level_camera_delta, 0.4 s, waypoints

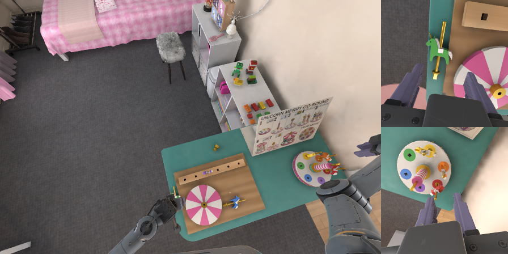R 764 689 154, 0 100 1, 65 0 76, 30. L -74 870 -69, 10 99 6, 97 -11 20, 70. Base. Head -6 69. Camera 960, 0 93 36, 100 0 0

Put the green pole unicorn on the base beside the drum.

R500500500 L499572508496500497494 B500500500
